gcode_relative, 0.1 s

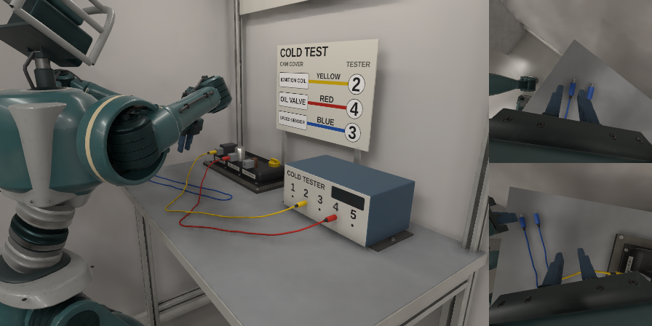R 555 86 106, 2 34 -94, 100 -4 1, 28. L 423 203 63, 1 33 -94, 100 -5 -1, 28. Base. Camera -396 -752 424, 82 49 -29, 51 -86 -1

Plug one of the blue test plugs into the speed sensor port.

T1 G91 G1 X2.8 Y2.8 Z-1.2
